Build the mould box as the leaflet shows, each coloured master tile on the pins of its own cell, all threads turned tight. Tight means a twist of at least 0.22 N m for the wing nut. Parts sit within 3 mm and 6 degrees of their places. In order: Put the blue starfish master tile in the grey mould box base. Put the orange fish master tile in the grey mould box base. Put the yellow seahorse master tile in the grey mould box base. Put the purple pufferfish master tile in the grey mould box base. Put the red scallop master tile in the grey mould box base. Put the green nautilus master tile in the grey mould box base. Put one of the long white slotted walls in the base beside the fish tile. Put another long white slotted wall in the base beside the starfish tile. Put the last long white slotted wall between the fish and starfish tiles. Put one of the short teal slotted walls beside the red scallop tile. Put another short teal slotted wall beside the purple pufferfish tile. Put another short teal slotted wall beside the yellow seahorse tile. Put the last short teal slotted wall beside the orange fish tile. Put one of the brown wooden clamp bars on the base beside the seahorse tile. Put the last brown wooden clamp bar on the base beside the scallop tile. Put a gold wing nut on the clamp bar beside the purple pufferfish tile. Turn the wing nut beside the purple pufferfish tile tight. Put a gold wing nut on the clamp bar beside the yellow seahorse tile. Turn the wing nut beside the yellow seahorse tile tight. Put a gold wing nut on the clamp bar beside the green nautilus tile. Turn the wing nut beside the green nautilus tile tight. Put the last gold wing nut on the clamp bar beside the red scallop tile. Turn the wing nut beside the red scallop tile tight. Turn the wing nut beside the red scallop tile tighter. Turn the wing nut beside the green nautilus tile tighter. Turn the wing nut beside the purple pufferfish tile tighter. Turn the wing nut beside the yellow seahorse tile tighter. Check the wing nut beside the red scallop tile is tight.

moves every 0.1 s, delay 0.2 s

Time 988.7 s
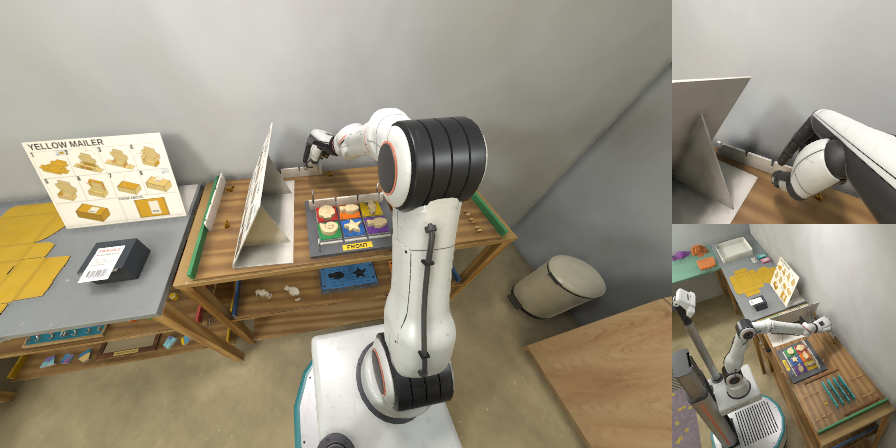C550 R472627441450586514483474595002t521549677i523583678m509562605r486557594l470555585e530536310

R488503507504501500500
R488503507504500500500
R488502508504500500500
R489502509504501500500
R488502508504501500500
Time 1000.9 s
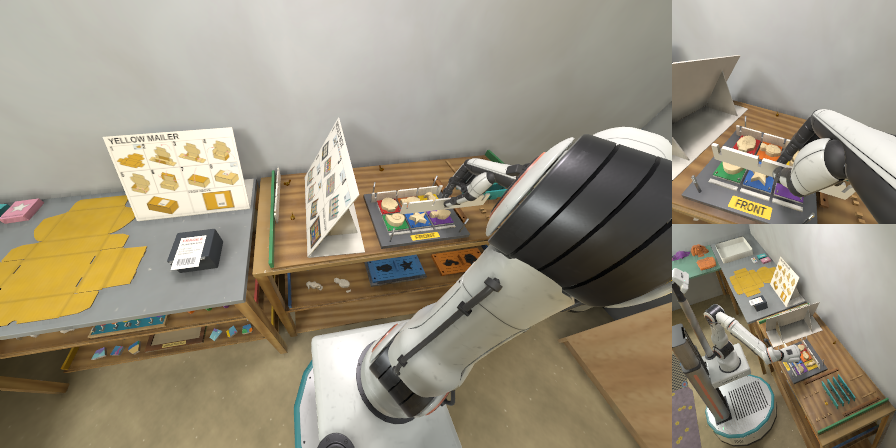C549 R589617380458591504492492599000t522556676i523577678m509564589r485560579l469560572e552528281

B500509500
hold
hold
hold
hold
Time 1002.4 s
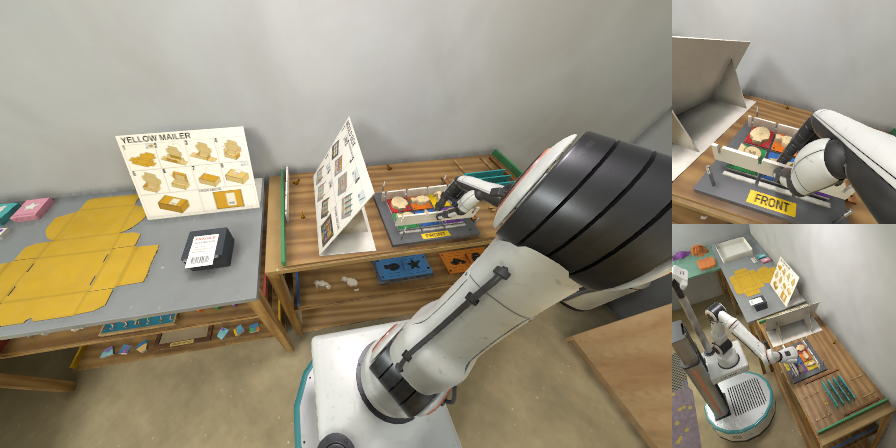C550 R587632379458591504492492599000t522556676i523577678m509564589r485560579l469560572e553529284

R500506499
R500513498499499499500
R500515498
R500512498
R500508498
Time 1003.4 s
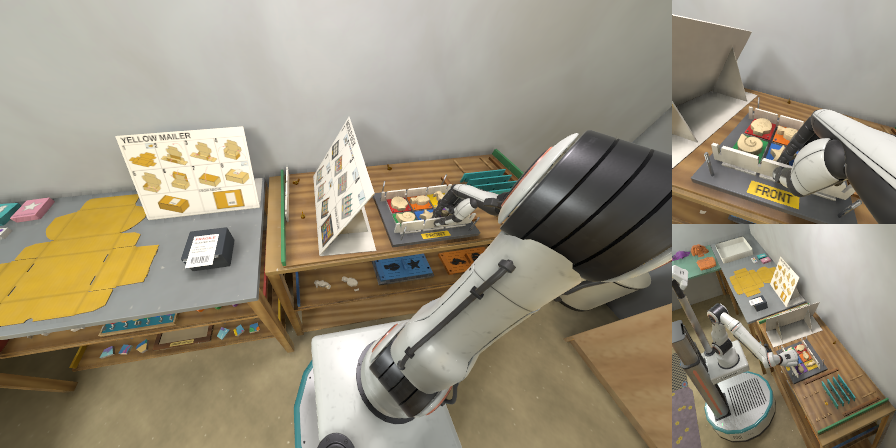C550 R588639379459591503491493599000t522556676i523577678m509564589r485560579l469560572e556530287

R499501502
R499502502
R499502501
R499503499
R500505498
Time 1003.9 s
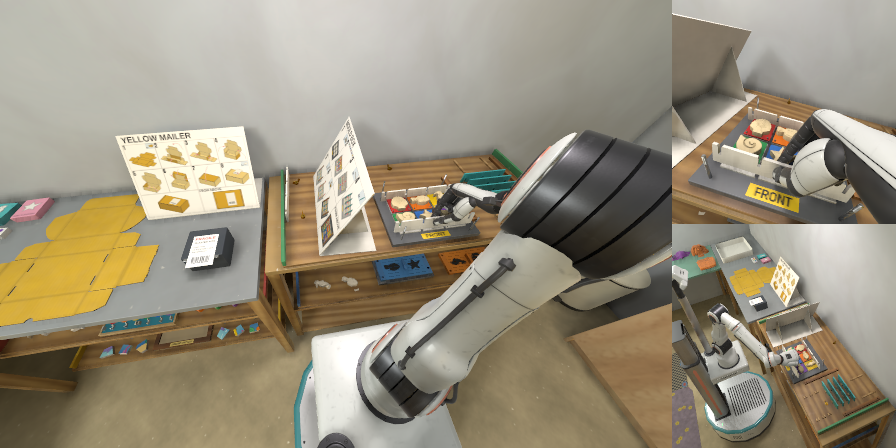C549 R588640380459591503491493599000t522556676i523578678m509564589r485560579l469560572e557531287

R500506497
hold
Rt502512497
hold
hold
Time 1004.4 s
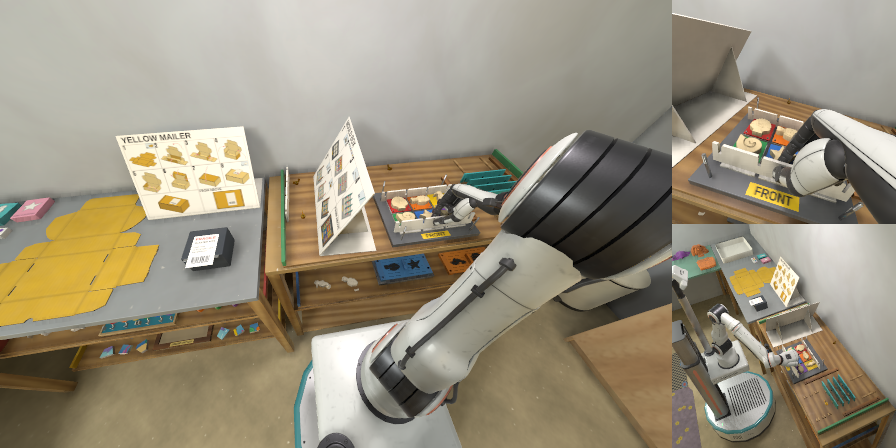C549 R588640380459591504492492599000t523557676i523578678m509564589r485560579l469560572e557531287

R499501498
R499498497
R499498498
R499498499i503484494
hold
hold
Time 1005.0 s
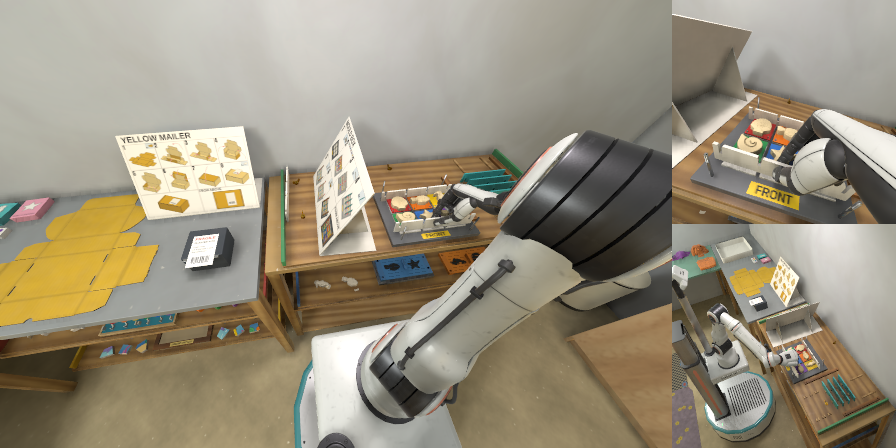C549 R588639379459591503491493599000t522556676i523578678m509564589r485560579l469560572e556530287

hold
R500499501500499500500
R500500503
R500500504500499501500
R499500503
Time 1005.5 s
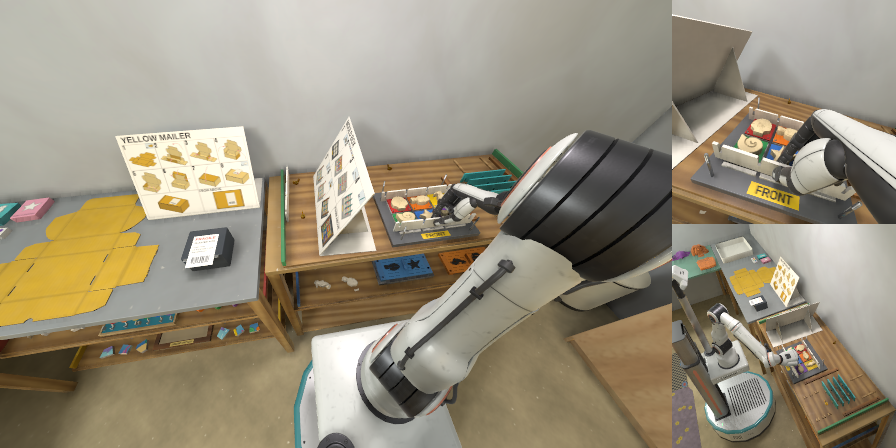C549 R588639379459591503491493599000t522556677i524578678m509564589r485560579l469560572e556530287

hold
hold
R499501499
R499501498
R499502498
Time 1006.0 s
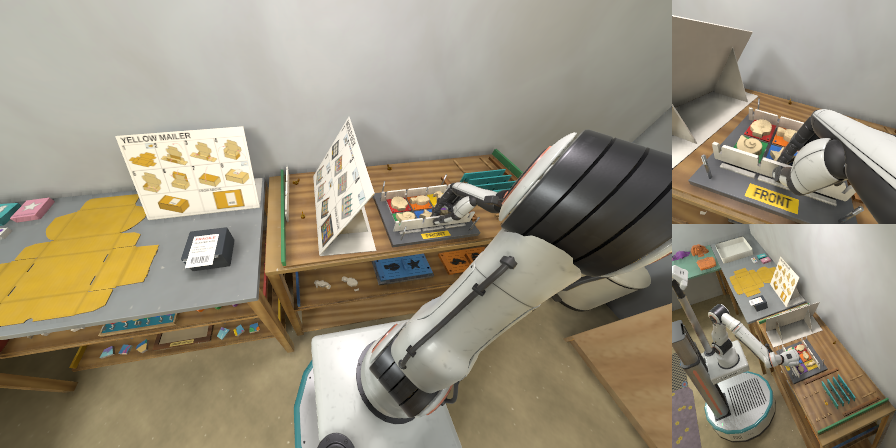C549 R588639380458591502490493599000t522556677i524578678m509564589r485560579l469560572e557531288

hold
R500503499
R500504498
R499505499t501513495i502486495
R499506500
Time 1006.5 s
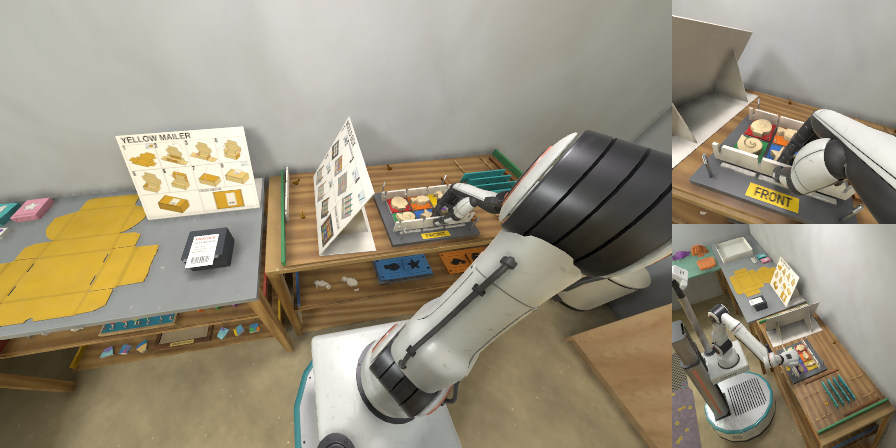C549 R588640380458591503490492599000t523556677i524578678m509564589r485560579l469560572e557531288

hold
R499507499
hold
hold
R499503499
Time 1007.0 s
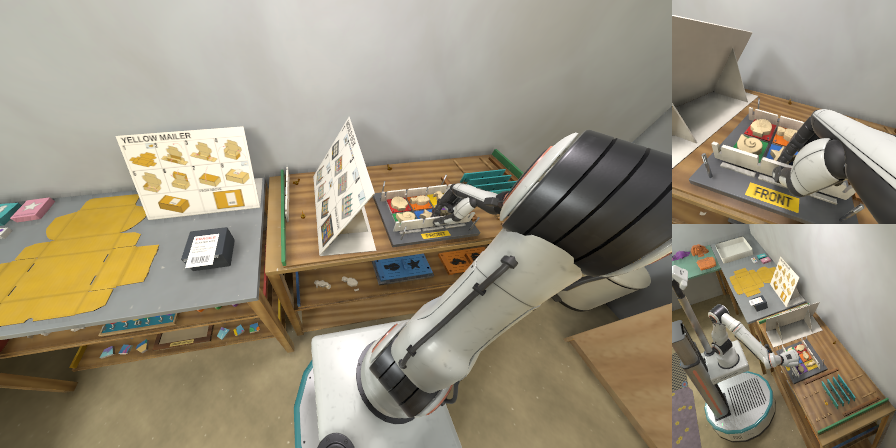C549 R588640380458591503490492599000t523556676i524577678m509564589r485560579l469560572e558531288

R499501499
R499501498
hold
R500501497
hold
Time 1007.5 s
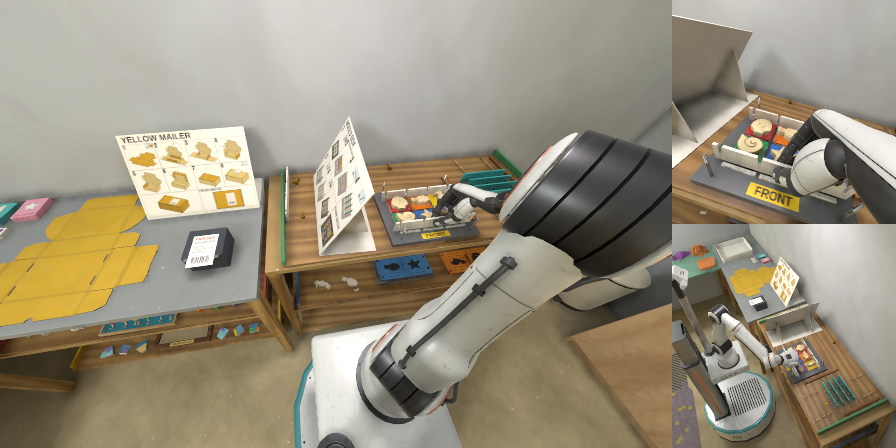C549 R588640379458591503490492599000t522556676i523577678m509564589r485560579l469560572e557531288

R500502497
hold
R500502500
R499501502
R499500502
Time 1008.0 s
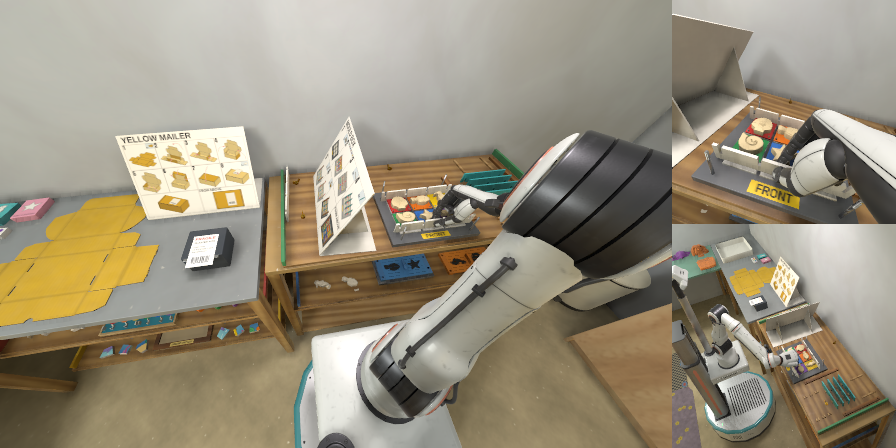C549 R588640379458591503490492599000t522556676i523577678m509564589r485560579l469560572e557531288

R499500501
R500501501
R500501500
R499501500
R499502500
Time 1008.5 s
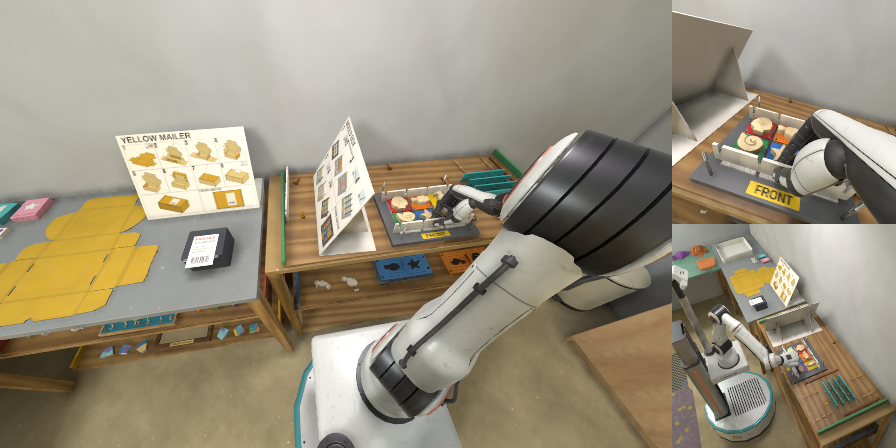C550 R588641380458591502490493599000t522556676i523578678m509564589r485560579l469560572e558531288

hold
hold
Rt500507498i501493498
Rt499500500i500499500
Rt500499500i500501500
Rt500498500i500501500
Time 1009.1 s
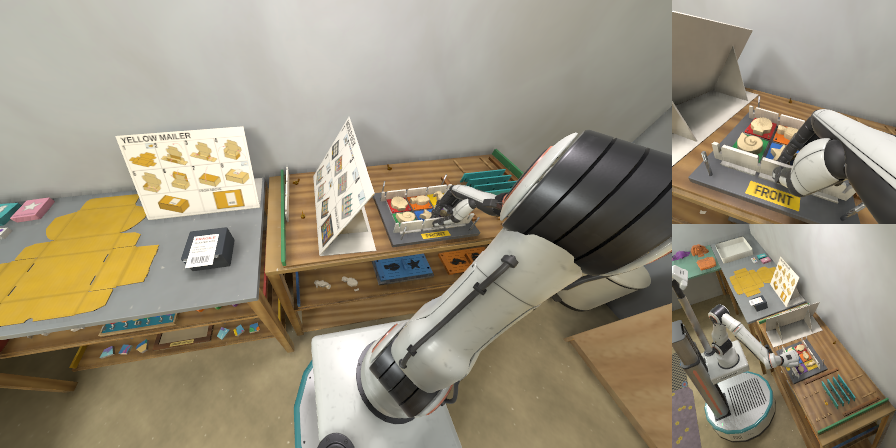C549 R588641380458591503490492599000t522556676i523578678m509564589r485560579l469560572e558531289

Rt500498500i500502500
Rt500498500i499503500
Rt500495500i499505500m500497504r500500504l501497503
Ri499506500m500499505r500498505l500498504
Ri499506500m500499510r501496506l501498508
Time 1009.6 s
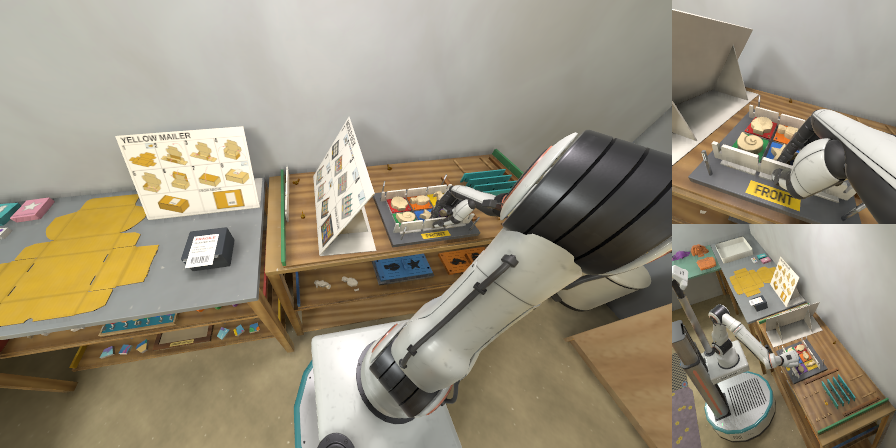C550 R587642380458591502490493599000t522552676i523580678m509564589r485560580l469559572e558531289

Rt499499500i498507501m500500507r500498508l501499505
Ri498507501
R500500500i498507502m499500503r500501505l500500502
Ri499508502m499500503r500500503l500500502
Ri498508502m500500503r500500503l501500502
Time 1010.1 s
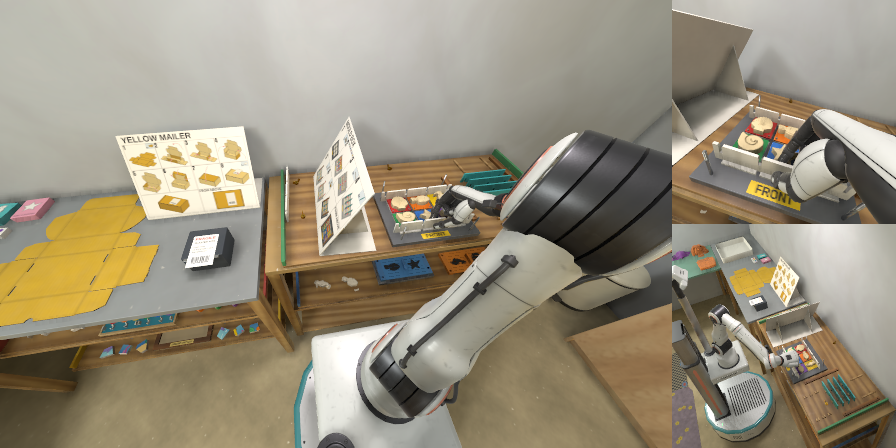C549 R587642380458591503490493599003t521548676i523582677m509562600r486557591l469556580e558531289

Rm500500503l501500502
R500496501i498508502m500500503
R500489501i498509502l500499502
R500483501i498508502
R499483500i499503501
R499488499i500496499
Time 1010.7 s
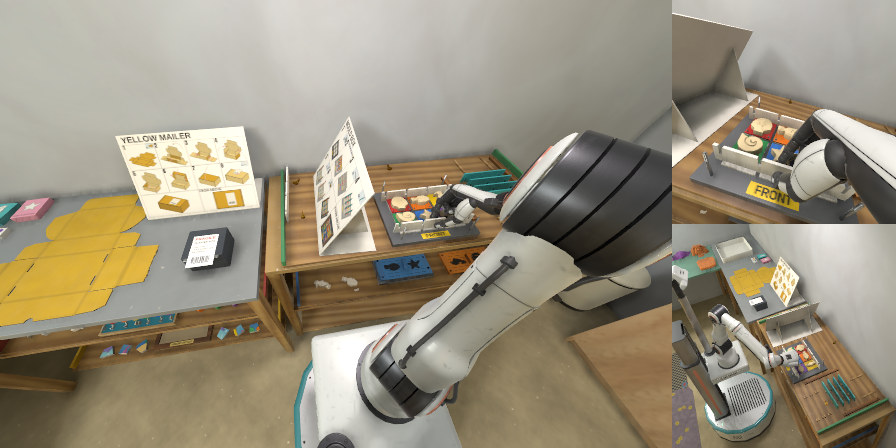C550 R588639380458591503490493599006t521548676i522588679m509562605r486557594l470556584e557531288

R499493499i501494499l501500500
hold
R500500500
R500500500
hold
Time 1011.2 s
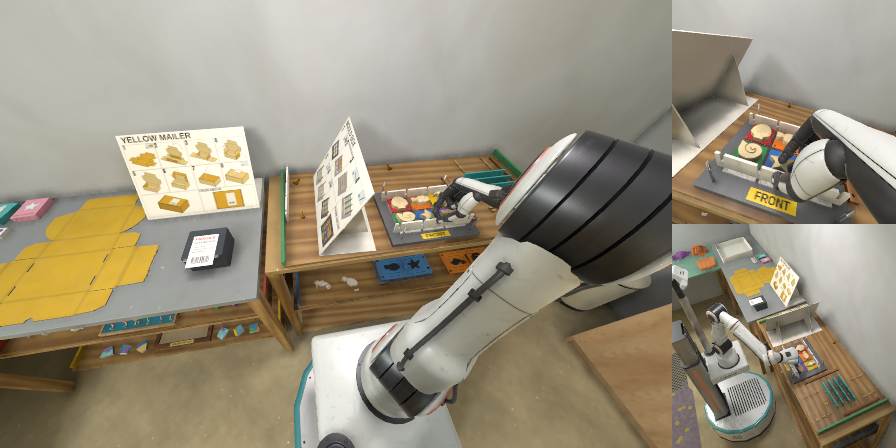C550 R587634379458591503490493599005t521548676i522586679m509562606r486557594l470555585e555530286

hold
Rt500493502i500509502m500499506
Rt500474504i499526503m498506531
Rt500455502i506546501m498539560
Rt501453498i509546498m500572560
Rt501464495i506530496m502573533
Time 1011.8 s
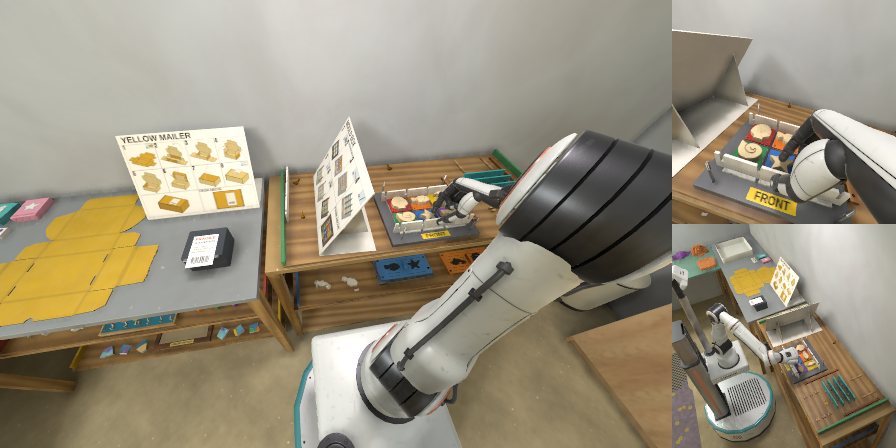C550 R588634380458591502490493599021t521537679i522597681m508562619r486557594l470555585e555530286

Rt500481496i506515496m501539507
Ri504507498m501519500
hold
hold
R500492500t500502501i500497501m500497500
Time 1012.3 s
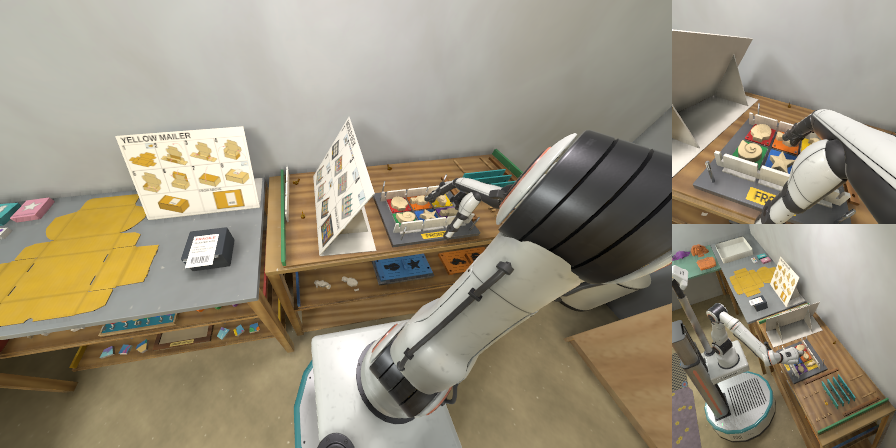C550 R588634380458591502490493599136t521485675i533644679m509644678r486557594l470555585e555530286

R500482500t500508502i500490501m500490500
R500472499t500512501i500488500m500489499
R499465499t500513500i500491499m500489499
R499455499t500508500i500491500m500488500
R500448499t500503498i500487500m500487500
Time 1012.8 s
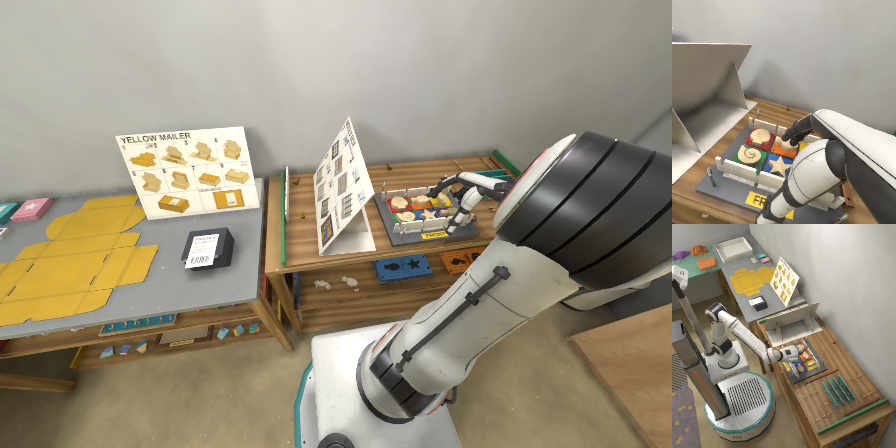C550 R588627380458591503490492599125t521491677i533637678m509639678r486557594l470555585e553529284

R500444500t500504499i500488500m500488500
R498442500t500510500i500489500m500488500
R491443503500498500500t500511500i500488500m500488500
R482448506500496500500t500510500i500488500m500488500
R466462512500494499500t500510500i500488500m500488500
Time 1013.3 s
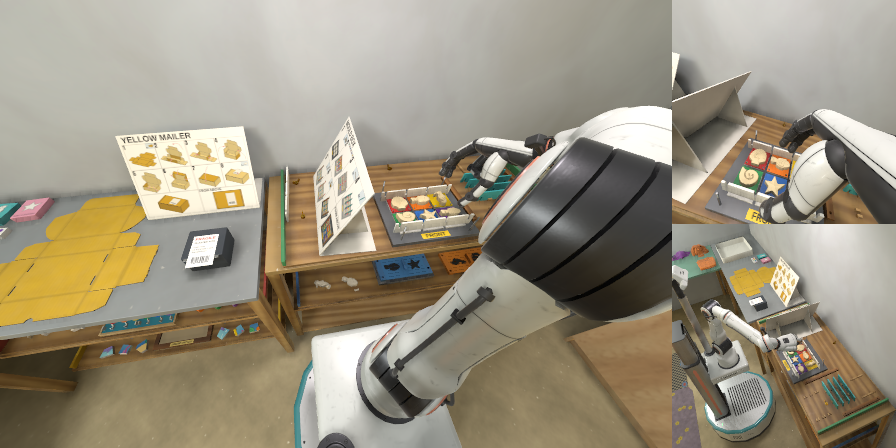C550 R588599380459591503490492599093t521505677i533620678m509620678r486557594l470555585e546527278

R452479517500492498500t500510500i500488500m500488500
R444491519501491498500t500510500i500488500m500488500
R444497519501491499500t500511500i500488500m500488500
R443499520501490499500t500511500i500488500m500488500
R444500520502491498500t500512500i500494500m500490500
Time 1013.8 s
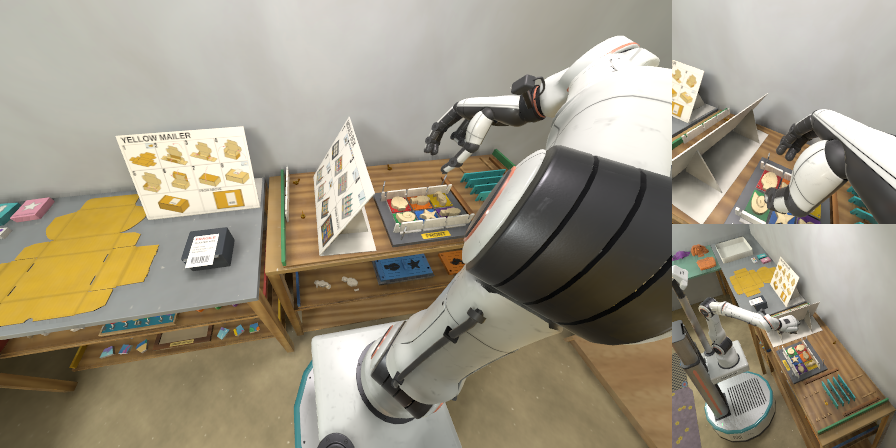C550 R568582386462592498478493597056t521522677i533599678m509599678r486557594l470555585e541527275

R442500519502491498500t500512500i500494500m500495500
R443499519502491499500t500512500m500497500
R444500520503491499500t500501500i500498500
R443500519503491499500t500504499i500497499m500497499r500500498l500500499
R444500519502491499500t500504500i500499500m501500500r500500499l501500500
